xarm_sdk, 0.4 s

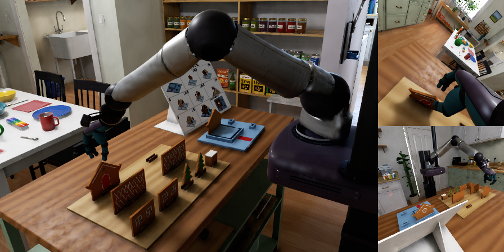R 658 254 150, 0 0 -100, 100 1 0, 32, tips 15 23 125, 24 70 125, 6 70 125, -10 40 66, -22 39 59. Base. Camera -75 803 629, 52 -75 -41, -83 -55 -4
arm.set_servo_cartesian([658.2, 254.4, 149.9, -179.9, 0.0, 90.6])
arm.set_gripper_position(283)
arm.move_thumb(14.7, 23.3, 124.6)
arm.move_index(23.8, 70.4, 125.4)
arm.move_middle(5.9, 70.0, 124.9)
arm.move_ring(-9.6, 40.2, 65.9)
arm.move_little(-21.6, 39.3, 59.2)
base.move(0.0, 0.0, 0.0)

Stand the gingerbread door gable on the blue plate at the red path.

arm.set_servo_cartesian([658.3, 252.9, 145.8, -179.9, -0.2, 90.6])
arm.set_gripper_position(263)
arm.move_thumb(14.8, 26.2, 124.6)
arm.move_index(23.8, 68.0, 125.4)
arm.move_middle(5.9, 68.0, 124.9)
arm.move_ring(-9.7, 39.5, 65.3)
arm.move_little(-21.3, 39.3, 59.0)
base.move(0.0, 0.2, 0.0)
